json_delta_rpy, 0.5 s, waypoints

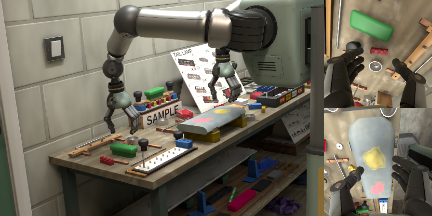R 406 -210 134, 0 2 -100, -100 0 0, 68, tips 0 -44 145, 23 42 146, 0 42 147, -23 42 147. L 614 188 78, -8 -4 -100, 94 33 -9, 68, tips 0 44 145, 23 -42 147, 0 -42 147, -23 -42 147. Base. Camera -563 1442 585, 60 -76 -25, -79 -60 -6

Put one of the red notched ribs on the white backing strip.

{"right": {"position": {"x": 6.1, "y": -194.5, "z": 25.4}, "rotation": {"roll": -1.1, "pitch": -0.5, "yaw": 0.0}, "thumb": {"thumb_x": 0.0, "thumb_y": -0.1, "thumb_z": -0.1}, "index": {"index_x": 0.0, "index_y": -0.4, "index_z": 0.0}, "middle": {"middle_x": 0.0, "middle_y": -0.4, "middle_z": 0.0}, "ring": {"ring_x": 0.0, "ring_y": 0.4, "ring_z": 0.0}}, "left": {"position": {"x": -0.3, "y": -0.7, "z": 0.2}, "grip": 0.53, "thumb": {"thumb_x": 0.0, "thumb_y": -0.1, "thumb_z": 0.0}, "index": {"index_x": 0.0, "index_y": 0.1, "index_z": 0.7}, "middle": {"middle_x": 0.0, "middle_y": 1.0, "middle_z": 0.0}, "ring": {"ring_x": 0.0, "ring_y": 0.2, "ring_z": 0.0}}}
